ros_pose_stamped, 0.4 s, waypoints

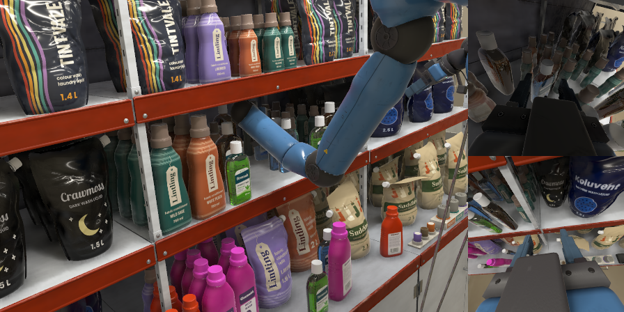R 546 -209 569, 72 35 -60, 44 -90 0, 57. L 724 283 518, 82 -50 -27, -52 -85 0, 56. Base. Camera -627 782 810, 92 -27 -28, -31 -95 -8
right_pose: {position: {x: 0.5461, y: -0.2092, z: 0.5689}, orientation: {x: -0.872, y: -0.204, z: -0.434, w: 0.100}}
right_gripper: {position: 0.0566}
left_pose: {position: {x: 0.7241, y: 0.2832, z: 0.5179}, orientation: {x: 0.768, y: -0.217, z: 0.580, w: 0.165}}
left_gripper: {position: 0.0561}
base: {forward: 0.0000, left: 0.0000, turn_left: 0.000}

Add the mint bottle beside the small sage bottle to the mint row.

right_pose: {position: {x: 0.5459, y: -0.2094, z: 0.5690}, orientation: {x: -0.871, y: -0.204, z: -0.434, w: 0.100}}
left_pose: {position: {x: 0.7722, y: 0.2541, z: 0.5153}, orientation: {x: 0.768, y: -0.217, z: 0.580, w: 0.160}}
left_gripper: {position: 0.0201}
base: {forward: 0.0002, left: -0.0001, turn_left: 0.000}
